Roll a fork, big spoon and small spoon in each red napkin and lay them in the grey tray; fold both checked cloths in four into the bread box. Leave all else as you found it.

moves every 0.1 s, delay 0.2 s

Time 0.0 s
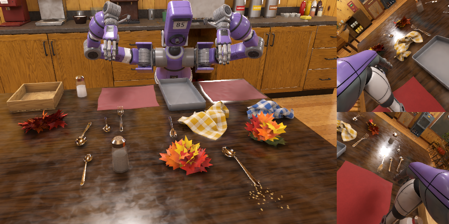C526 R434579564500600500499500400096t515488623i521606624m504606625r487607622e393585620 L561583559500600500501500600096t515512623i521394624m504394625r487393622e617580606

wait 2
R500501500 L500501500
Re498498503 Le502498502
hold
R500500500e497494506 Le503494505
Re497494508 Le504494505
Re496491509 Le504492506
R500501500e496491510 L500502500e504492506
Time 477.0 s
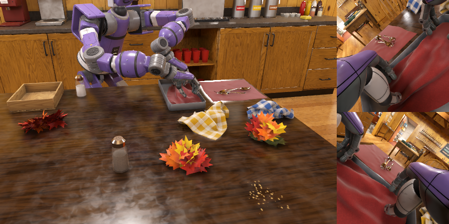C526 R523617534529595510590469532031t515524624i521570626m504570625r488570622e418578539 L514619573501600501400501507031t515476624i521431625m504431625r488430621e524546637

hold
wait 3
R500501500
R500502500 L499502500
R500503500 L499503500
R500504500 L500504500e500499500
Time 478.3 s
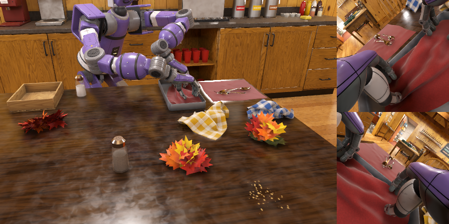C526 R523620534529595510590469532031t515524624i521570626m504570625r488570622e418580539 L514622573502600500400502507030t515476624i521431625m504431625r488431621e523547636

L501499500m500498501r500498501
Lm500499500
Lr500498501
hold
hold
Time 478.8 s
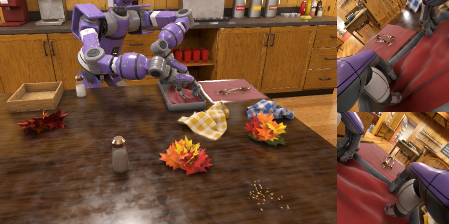C526 R523619534529595510590469532031t515524624i521570626m504570625r488570622e418580539 L514621573502600501400502507031t515476624i521431625m504430625r488430622e523547636

hold
Lr499498500
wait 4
Lr500499500
R500501500
L499501500r501499500
R501502500500500499500 L498501500499500500500
R501503501 L497502500
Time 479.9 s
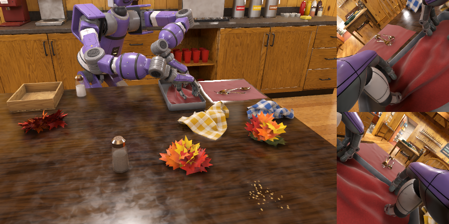C526 R523619534529595510590470532031t515524624i521570626m504570625r488570622e418580539 L514621573502600500400502507031t515476624i521431625m504430625r487429621e523547636

R500504501 L498503500
R500504500 L498503499
R500504500 L499504499
R500504500 L500505500
R500504500 L500505500
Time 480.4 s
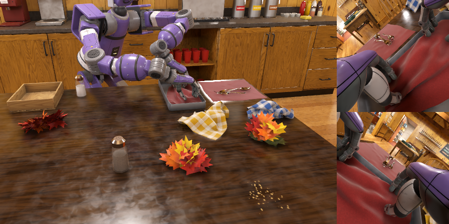C526 R523621534530595510589469532031t515524624i521570626m504570625r488570622e418581540 L513622573502600500400502507031t515476624i521431625m504430625r488429621e523547635

R501503500 L500504500
R500502500 L500503500r499499501
hold
R500501499
L500501500
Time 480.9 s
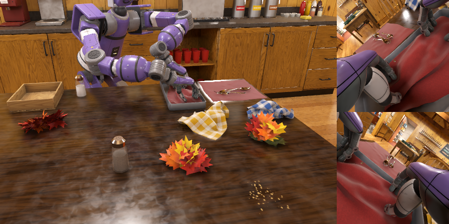C526 R523622534530595510589469533031t515524624i521570626m504569625r488570622e419582540 L513624573502600500400502507031t515476624i521431625m504430625r488430621e523549635

hold
Rt500499500
hold
hold
Lr501500499
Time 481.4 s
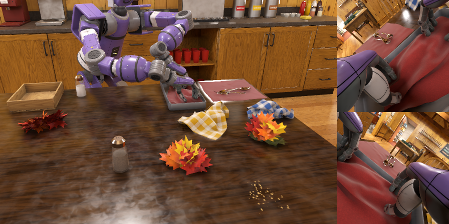C526 R523623534529595510589469532030t515524624i521570626m504569625r488570622e419582540 L513624573502600500400502507031t515476624i521430625m504430625r487429622e523549635

hold
hold
hold
Rt500498501 Lt501500501
hold
Li500499500
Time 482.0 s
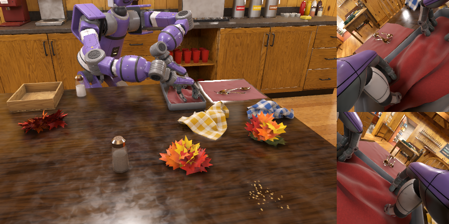C526 R523623534529595510589469532030t515524624i521570626m504570625r488570622e419582540 L513624573502600500400502507031t515476624i521430625m504430625r488429621e523549635

Rt500498500
Li500500501
Li500501500
Li500501500
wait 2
Lt500501500
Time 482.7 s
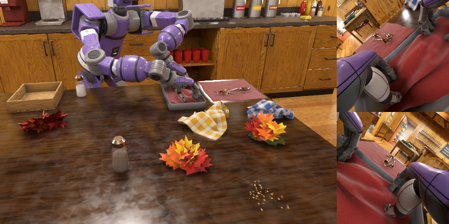C526 R523622534529595510589469532031t515524624i521570626m504570625r488570622e419582540 L513624573501600500400502507031t515476625i521431626m504430625r488429621e523549635

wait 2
R500501500
R501502500 L500502500t500501499
R501503500 L500503500
hold
Rt500501500i500498500m500499500r500495500 Lt500499500i500502500r499504500
Rt500507499i500495499m500498499r500493500 L500503500t501491499i500506499m500502500r499506500
R501504501t501512498i500493499m500496499 Lt502482496i500511497m500505499
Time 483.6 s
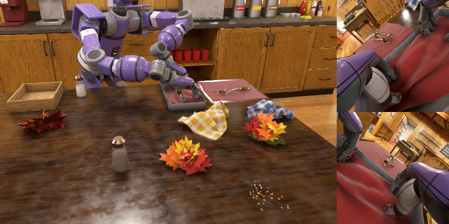C526 R523623534529595510589469532031t515524624i521570626m504570625r488570622e419582540 L513624573502600499400502507031t515476624i521430626m504430625r488429621e523549635

R501503501t501511497i500494498m500496499 L500504500t502477493i499513496m500506498r500503500
Rt500505499i500497499r500498500 Lt501486496i499509498m500505499r500503500
R500502500t500499500i500499500r500497500 Lt500499500i500502500r500504500
Rt499496502i500501501m500500501 Lt499507503i500498501m500500501
R501502500t499496501i500502501 L500503500t499507503i500498501m500500501r500503500
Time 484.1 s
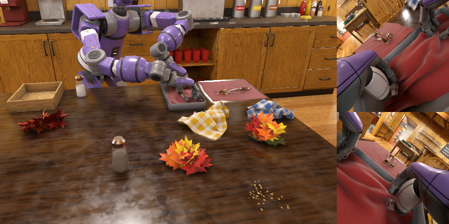C526 R524623534530595510589469532013t516536622i521562624m504565624r488563622e419582540 L513625573502600500400502507002t517456619i520442622m504436623r487436621e523549635

R501503500t500497501r500499500 Lt499507503i500497502r500502500
Rm500500501r500499500 Lt499506502
Rt500497501 L500504500r500502500
Lm500500501
L500504500t500505501i501496501
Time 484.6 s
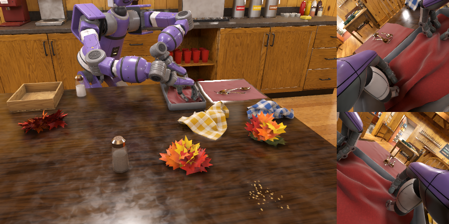C526 R524623534530595510589468532016t515533623i521564625m504564624r488560622e419582541 L513625573502600499400502507009t516463622i520442624m504437624r487440621e523549635

R501504500t500496501i500501501m500501501r500503500 Lt500506502i501494501m500498501r500497500
Rt500495501i500502501m500502501r500506500 Lt500508502i500492501m500497501r500493500
Ri500502500r500506500 Lt500508502r500492500
R500504500t499496501i500501500m500501500r500503500 L500504500t500507502i500496501m500499501r500496500
L500503500t500508502i500497501
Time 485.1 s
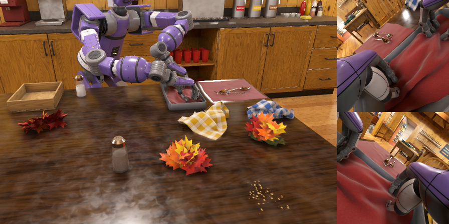C526 R524623534530595510589468532018t516532623i521565626m504565625r488564622e419582541 L513625573502600499400502507013t515465623i521438624m504436624r487437621e523549635

Rt500499501i500499500m500499500r500495500 Lt500505502m500498501r500503500
Rt501507498i500494498m500497499r500494500 L500504500t500496500i500501500m500501500r500505500
Rt501514495i499490497m500494498 Lt501488497i500506499m500503499
Rt501515495i499490497m500494498 Lt502484495i500509498m500505499
Lt502483493i500510497m500506498r500502500
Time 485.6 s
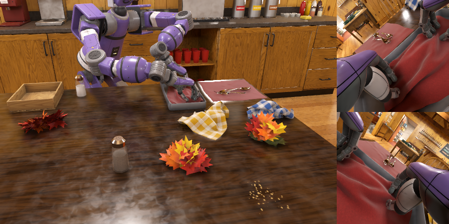C526 R524624534529595510589469532012t516536622i521562624m504564625r488561622e419582541 L513624573502600499400502507014t515465623i521437625m504436625r487438621e523549635

R501501500t500501500i500499500m500499500r500499500 Lt501490496m500504499r500502500
R501502500t500498501i500500501r500498500 Lt500494498i500505499
Lt500497499i500504499r500502500
R500503500t500500501i500499500m500498501r500498500 Lt500499500i500503500m500500501
Lt500502501i500502500m500499501r500502500
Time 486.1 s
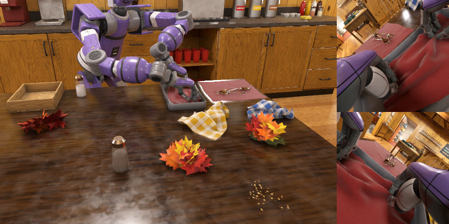C526 R524624534530595510589469532002t516542621i520558624m504561624r488559622e419583541 L514625573502600499400502507000t516455620i521441624m504442623r487441621e523549635

R500504500t500501500m500498500r500498500 L499504500t499504502i500501500
Ri500499500r500498500 Lt499505502i500500501m500499501
Rt500503499i500497499m500497499 Lt500501501i500501500
Rt500505498i500496499 Lr500501500
Rt501510496i500493498m501495499 Lt501495498i500503499m500501500
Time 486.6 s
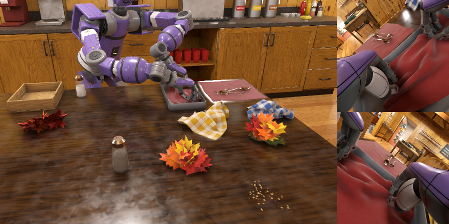C526 R524624534530595510589468533001t516542621i520557624m504560624r488557622e419583541 L513625573502600499400502507002t516459622i521442624m504442624r487443621e523549635

Rt502515494i500491497m501494498 Lt501491497i500505499m500502500
L499503500t501486494i499508497m500504499
Rt501515493i499490496m500493498r500499500 Lt502484492i499510496m500504498
R500505500t501516493r500498500 L500504500t502483492i499511496m500504498r500501500
Ri499489496
R500504500
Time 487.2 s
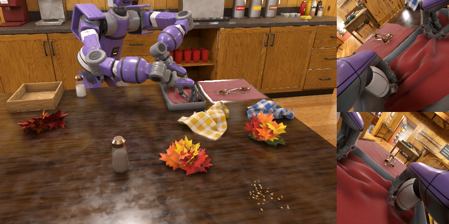C526 R524624534530595510589468532000t516543621i521557624m504559624r488556622e419583541 L513625573502600499400502507000t516455621i521443624m504444623r487444621e523549635

Rm501493498 Lm500504499
Ri500488496r500499500 Li500512496r500501501
R500505500m500492497
Rt502516493m500492497 Lt502483492
Ri499488495r500499500
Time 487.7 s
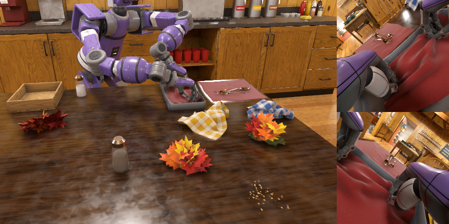C526 R524624534530595510589468533000t516544621i521557624m504559625r488554622e419583541 L513625573502600499400502507000t516456622i521443624m504445624r487445621e523549635

Rt501517492
Lm501504498
hold
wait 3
R499505499
R499504499 L499503500
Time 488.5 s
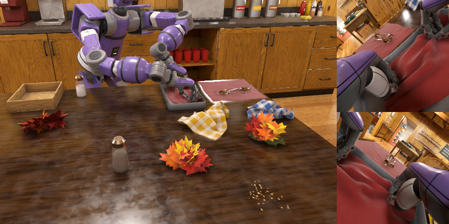C526 R524624534530595510589468533000t517544622i521556625m504558625r488553622e420583541 L513625573502600499400502507000t516455622i522443624m505445624r487446622e523549635

R498503499 L499501500
R498501499 L499500500
R497499499501500502500 L499498499t502483492
R497497499 L498496499
R497496499500500501500t501514494i499489496 L498494499500501501500
R497495499t500510496i499491497m500496498 L498494500i498512495
R496495499500500501500 L499494500501500500500
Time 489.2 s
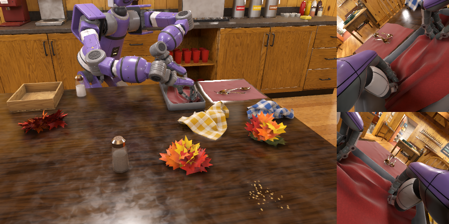C526 R523624534529595511590469532000t516544622i521556625m504556625r488553622e419582540 L513624573502600500400502507000t516455622i522443625m505445624r487446622e523549635

R496495499499500502500t501511496r500499500 L498495500501499500500
R495495499499500503500m501496498 L497495499500499501500
R495495500499500503500t501512495i500490496 L496495499500499501500
R494496499499500503500t501513495m501495498 L496495499500498501500
R494496499499500504500 L496495499
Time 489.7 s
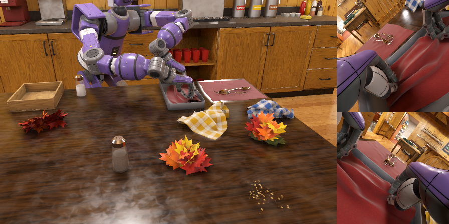C526 R521621533526596510590472533000t516544622i521557625m504556624r488552622e417580539 L512621573500600500400500507000t515455622i521443625m505445624r487446622e523547635

R494496499499500504500t501514494i499489496m500495498 L496495499
R495495499499500504500 L496495499500499500500
R495496499499500504500t501515493m500495498 L497495499
R495496499498500504500i499488495 L498495500
R496498500t501516493m500494498 L498497500
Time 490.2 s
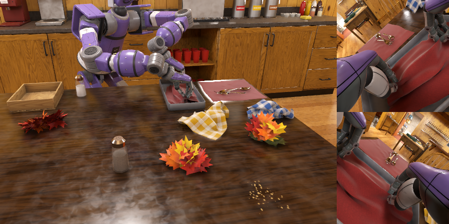C526 R518619533520598508592479533000t517544622i521557625m504555624r488552622e416577538 L509618572500600500400500505000t515455622i521443625m505445624r487446622e522546634

R498498500i499487495 L498498500
R499499500500500501500t501517493
Rt501517492i499486495r500499500 L500500500
R500500500t501518492m501495498
Rt501519491i498485494
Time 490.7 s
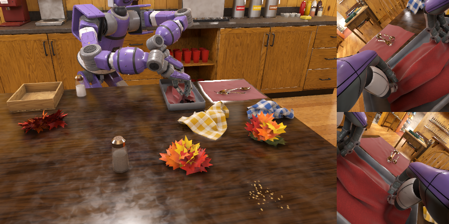C526 R516617533516599506593483533000t517544622i521557625m504553624r488552622e416575537 L508616572500600500400500504000t515455622i521443625m505445624r487446622e522546634

Rr500499500
Ri498485494m500494497
hold
hold
hold
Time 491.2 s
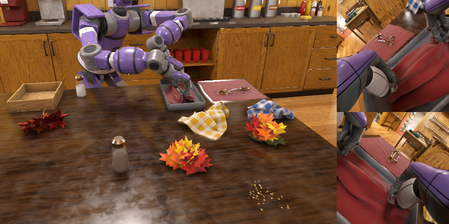C526 R516617533515599506593484533000t516545622i520557626m504553624r488550622e416575537 L509616572500600500400500504000t515455622i521443625m505445624r487446622e522546634

hold
hold
hold
hold
hold
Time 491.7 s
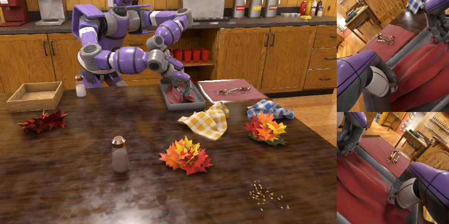C526 R516617533515599506593483533000t516545622i520557626m504553624r488550622e416575537 L509616572500600500400500504000t515455622i521443625m505445624r487446622e522546634

hold
hold
hold
hold
hold
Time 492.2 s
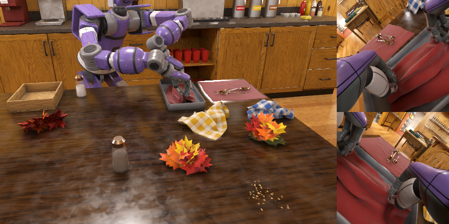C526 R516617533515599506593483533000t516545622i520557626m504553624r488550622e416575537 L509616572500600500400500504000t515455622i521443625m505445624r487446622e522546634

L499499499
L498498499
L497497499
R499499499 L496497499
L495496499
R499499499500500499500 L495496499
L496496498
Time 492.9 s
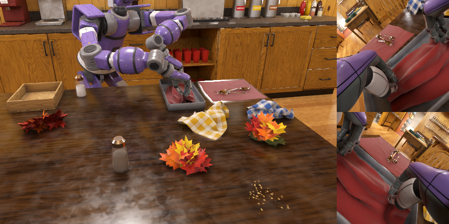C526 R516617532515599506593484533000t516545622i520557626m504553624r488550622e416575537 L507615572500600500400500504000t515455622i521443625m505445624r487446622e521545633

R499499500 L496496498
L495496498
R499499500499500500500 L495497499e496494496
L495497499e496494496
R499499499 L495497498e497497497
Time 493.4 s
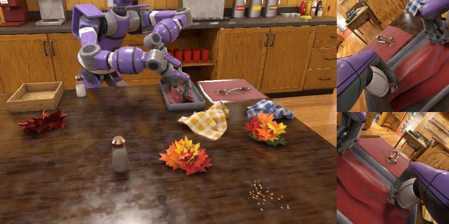C526 R515617532516598506593483533000t516545622i520557626m504553624r488550622e415575537 L505613571500600500400500504000t515455622i521443625m505445624r487446622e520544632

L495497498e497501496
R499499499 L496497498500499500500
L496498499
L497498499
R499500500 L498499500
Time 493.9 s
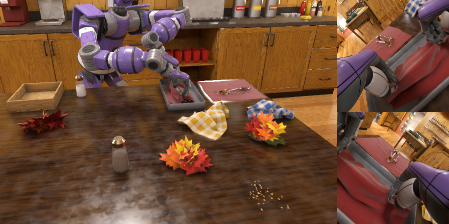C526 R515617532516599506593483533000t516545622i520557626m504553624r488550622e414575536 L502612570500600500400500504000t515455622i521443625m505445624r487446622e518543630

hold
hold
hold
hold
L500499500
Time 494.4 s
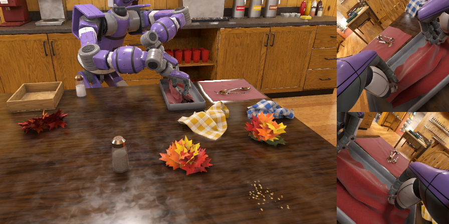C526 R514616532516599505593483533000t516545622i520557626m504553624r488550622e414575536 L502611570500600500400500503000t515455622i521443625m505445624r487446622e518543630

L500497499
L500496499
L500496499
L500496500
L500495500
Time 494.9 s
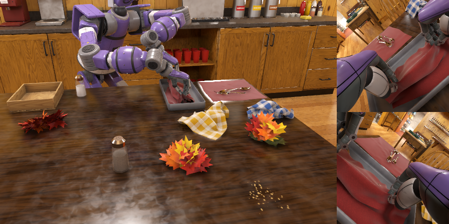C526 R514616532516599505593483533000t516545622i520557626m504553624r488550622e414575536 L502610570500600500400500503000t515455622i521443625m505445624r487446622e518542630

L500495499
L500495499
L499495499
L500495500
L500495500
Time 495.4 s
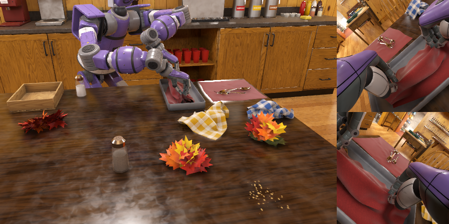C526 R514616532516599505593483533000t516545622i520557626m504553624r488550622e414575536 L502608569500600500400500503000t515455622i521443625m505445624r487446622e518541630

L500495500
L500496499
L500497499
hold
hold
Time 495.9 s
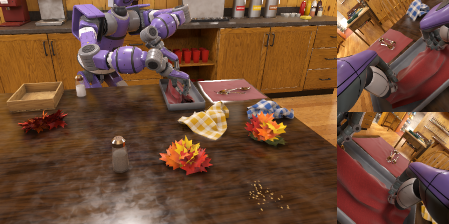C526 R514616532516599506593483533000t516545622i520557626m504553624r488550622e414575536 L502605569500600500400500503000t515455622i521443625m505445624r487446622e518540630

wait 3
R501499500
R501497500500500501500 L501500501
R502496500
R502496500499501502500 L502500501
R502496500499501502500 L502500501
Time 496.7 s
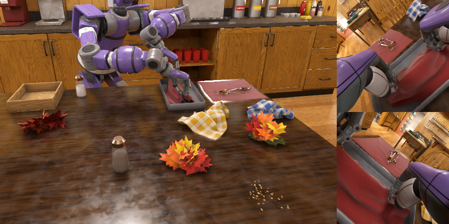C526 R515616532516599506593483533000t516545622i520557626m504553624r488550622e414575536 L502605569500600500400500503000t515455622i521443625m505445624r487446622e518540630

R502495501499501502500 L502499501
R502496500499500503500 L502499501
R503495500499500503500 L502500501
R503495500499501502500 L502500501
R502495500499501502500 L502500501
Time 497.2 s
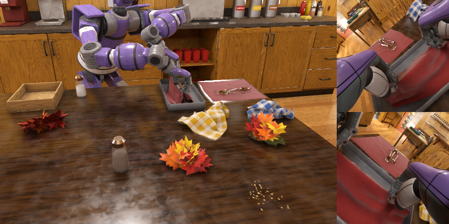C526 R515614532513599504594487532000t516545622i520557626m504553624r488550622e417573536 L503605569500600500400500503000t515455622i521443625m505445624r487446622e518540631

R502495501500501502500 L502500501
R502495500500501502500 L502500501
R502495500499500502500 L502500501
R502496500499500502500 L502500501
R502497500499501502500
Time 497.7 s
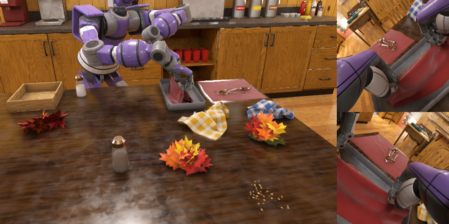C526 R517611532508600503595492531000t516545622i520557626m504553624r488550622e419570536 L504605570500600500400500503000t515455622i521443625m505445624r487446622e519540632

R501498500 L501500500
R501498500 L501500500
hold
hold
hold
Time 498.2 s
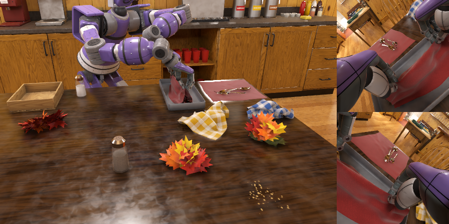C526 R517609532505600501595494530000t516545622i520557626m504553624r488550622e421569537 L504605570500600500400500503000t515455622i521443625m505445624r487446622e520540632

hold
hold
hold
hold
hold
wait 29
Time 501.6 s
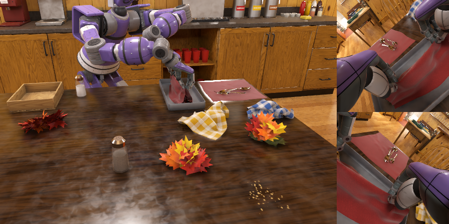C526 R518609532505600501595494531000t516545622i520557626m504553624r488550622e421569537 L505605570500600500400500503000t515455622i521443625m505445624r487446622e520540632

hold
R500499500
R501497500 L501499501
R501496500 L502498501
R501496500 L502497501
R501496500 L502497500
R502495500 L502498500
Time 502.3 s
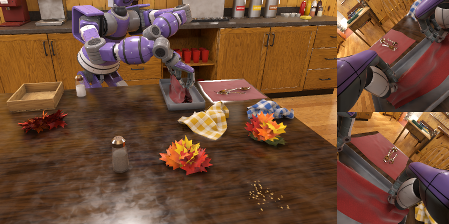C526 R518609532505600501595494531000t516545622i520557626m504553624r488550622e421568537 L505605570500600500400500503000t515455622i521443625m505445624r487446622e520540633

R502495500 L503498500
R502495500 L503497501
R501495500e502493499 L502497501
R501495500 L502497501
R501495499 L502498500
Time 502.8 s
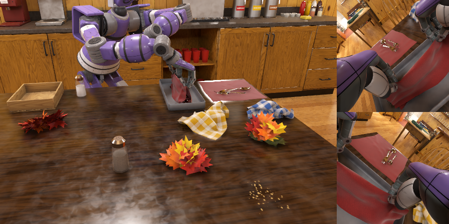C526 R519606532505600501595494531000t516545622i520557626m504553624r488550622e422567537 L506603571500600500400500503000t515455622i521443625m505445624r487446622e520539634

R501496500 L502498500
R501496500 L502498500
R501497500 L501498501
hold
R500499500
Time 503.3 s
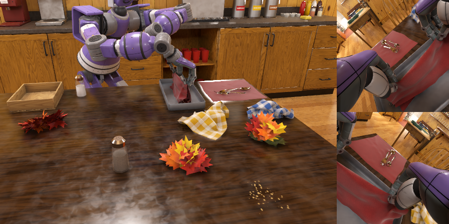C526 R519604532505600501595494531000t516545622i520557626m504553624r488550622e423565537 L507602571500600500400500503000t515455622i521443625m505445624r487446622e521538634

L501500500
hold
hold
hold
hold
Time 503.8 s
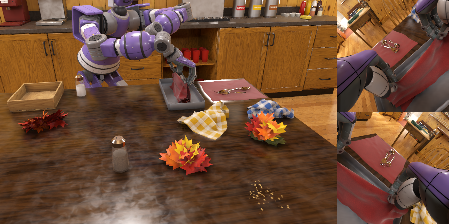C526 R519603532505600501595494531000t516545622i520557626m504553624r488550622e423565537 L508602571500600500400500503000t515455622i521443625m505445624r487446622e521538635

hold
hold
hold
hold
hold
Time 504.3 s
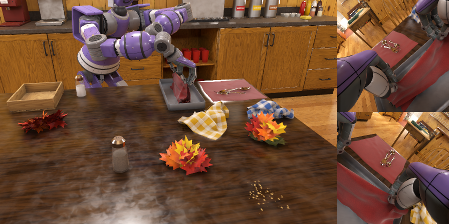C526 R519603532505600501595494531000t516545622i520557626m504553624r488550622e423565537 L508602571500600500400500503000t515455622i521443625m505445624r487446622e521538635

hold
R501499500
L501499500e499496501
R502498500 L503498501500501500500
R503497500 L505497501
R505495501 L506497502
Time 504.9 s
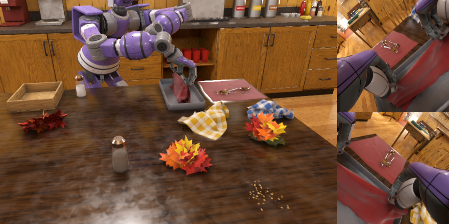C526 R519603532505600501595494531000t516545622i520557626m504553624r488550622e423564537 L508602571500600500400500503000t515455622i521443625m505445624r487446622e521538635

R505495501 L507497502
R505495501 L507497502
R505496501 L507497501500501500500
R505496501 L507497501
R505495501 L507497502
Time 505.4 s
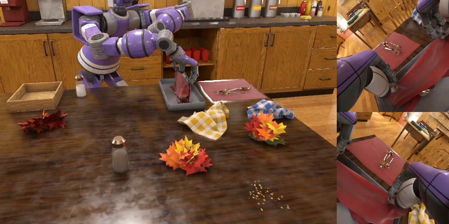C526 R522601532505600502595494531000t516545622i520557626m504553624r488550622e426563538 L511600572500600500400500504000t515455622i521443625m505445624r487446622e522537637

R505495501 L506497502
R505495500 L506496502500501500500
R505495500 L507496502
R504495501 L507497502
R504495501 L507497502
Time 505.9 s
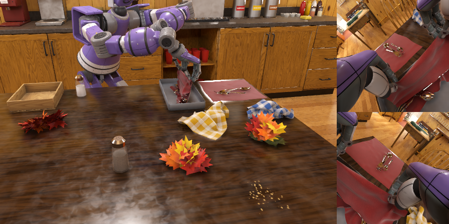C526 R524598532505600502595494531000t516545622i520557626m504553624r488550622e429562539 L514599573500600500400500506000t515455622i521443625m505445624r487446622e524536640

R505495500 L507497502500501500500
R505496500 L506497501
R504497501 L505498501
R503497501 L504498501
hold
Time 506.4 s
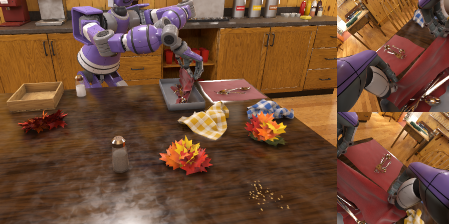C526 R527596533505600502595494531000t516545622i520557626m504553624r488550622e432560540 L518597574499600500400499507000t515455622i521443625m505445624r487446622e525535642

hold
R500500499
hold
hold
hold
